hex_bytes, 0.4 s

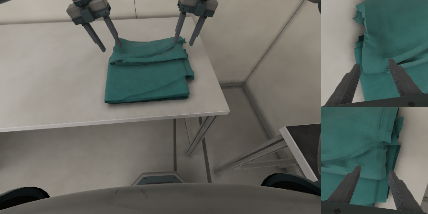R 100 368 573, -21 98 -2, 97 21 10, 62. L -207 367 536, 22 97 2, 97 -23 10, 63. Base. Head -3 57. Camera 493, 0 84 54, 100 0 0

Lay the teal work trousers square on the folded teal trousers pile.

7E18399B37C57EF8048487DE7AC99D8158007FF81F800800800800800
